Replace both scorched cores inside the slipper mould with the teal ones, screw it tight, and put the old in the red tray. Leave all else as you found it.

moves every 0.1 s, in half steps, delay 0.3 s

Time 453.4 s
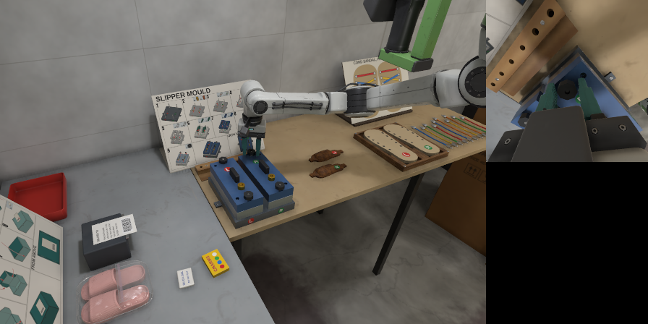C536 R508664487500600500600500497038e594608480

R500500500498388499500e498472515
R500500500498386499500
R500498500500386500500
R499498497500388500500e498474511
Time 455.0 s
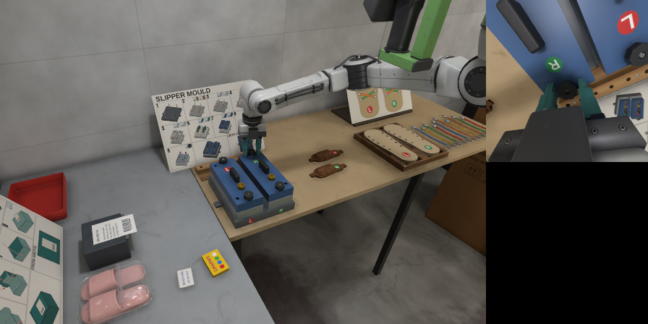C536 R508664487500600500402500479038e593588489

R500498500500388500500
R500500500500392500482e496486502
R500500500500412500500
R500500500500438500500
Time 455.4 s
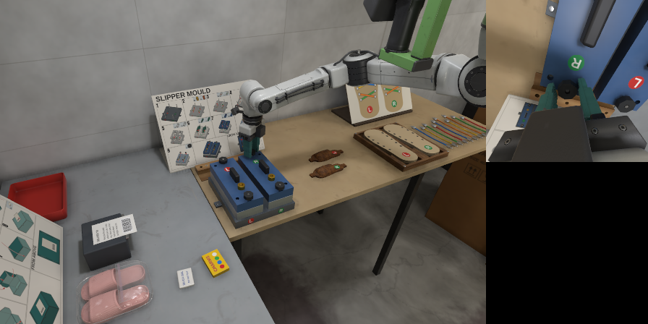C536 R509664487500600500450500413038e592584490

R500498500500468500500
hold
hold
hold
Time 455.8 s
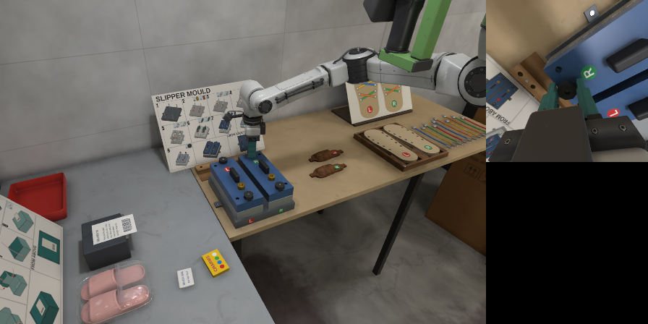C536 R509664487500600500506500400030e592582490

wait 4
R500496500
hold
hold
R500496500500546500500e500500500
R500496500500594500500
R500496500500612500500e505510499
R500496500500612500500
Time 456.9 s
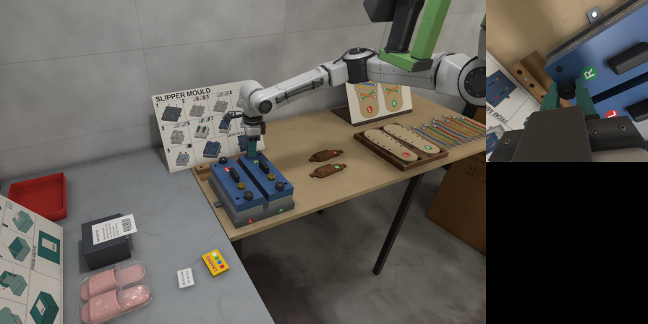C536 R509664487500600500503500400029e592582490

R500496500500612500500e501508498
R500496500500614500500
R500496500500614500500
R500496500500614500500e507516497
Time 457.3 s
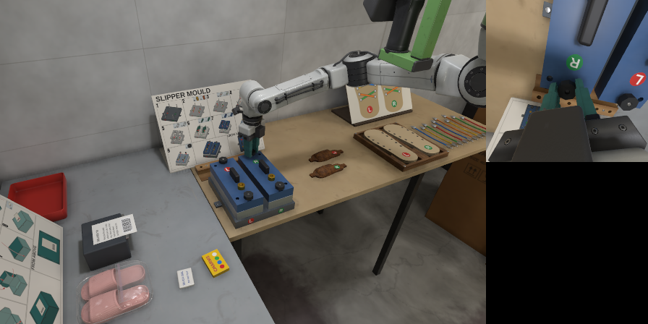C536 R509664487500600500429500429029e592585490

R500496500500614500500
R500496500500614500500e504514498
R502496501500612500500
R502496501500612500500
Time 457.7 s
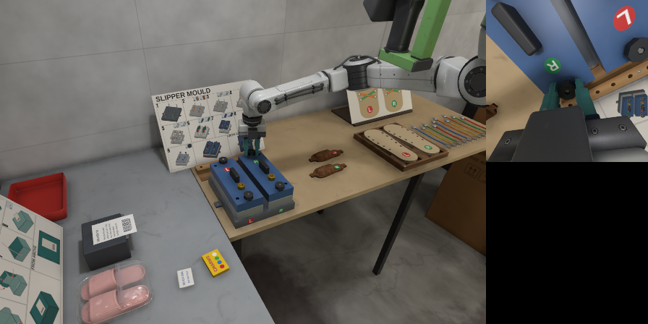C536 R508664487500600500400500506029e593588489

R502496501500614500500e503516495
R500496500500614500500
R500496500500614500500
R500496500500614500500e504520493
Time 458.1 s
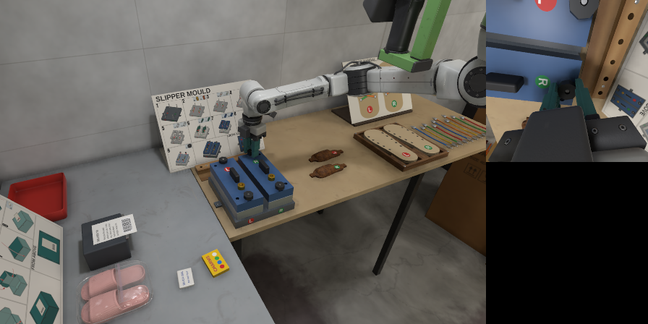C536 R508664487500600500438500579029e594593488

R502496501500612500500
R502496501500612500500
R502496501500614500500e502522489
R500496500500614500500
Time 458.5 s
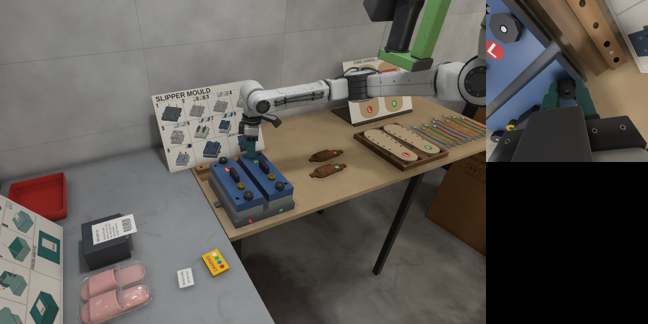C536 R508664487500600500518500598029e594597487

R500496500500612500500
R500496500500612500500e499524486
R502496501500614500500
R502496501500614500500e498524485
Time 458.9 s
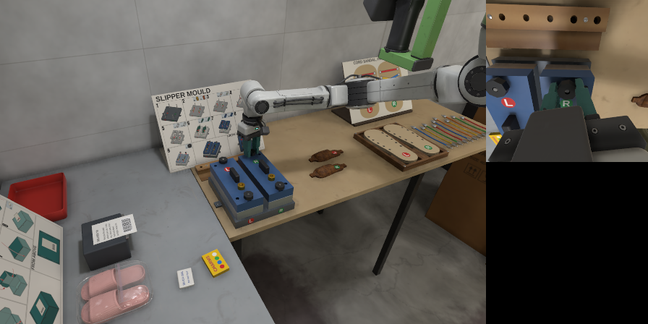C536 R508664487500600500585500552029e594602484

R500496500500614500500
R500496500500608500510e497522482
R500496500500586500509
R502496501500560500500
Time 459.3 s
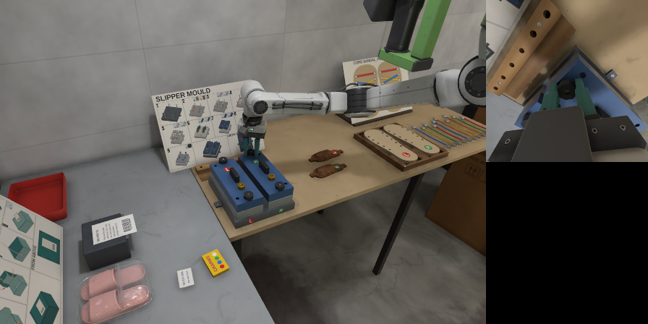C536 R508664487500600500596500471029e594608480

R502496501500532500500
hold
R499500497500502500500
hold
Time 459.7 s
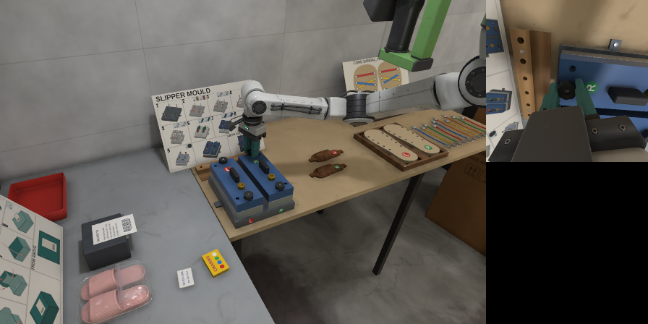C536 R508664487500600500565500424030e593613477

hold
hold
hold
hold
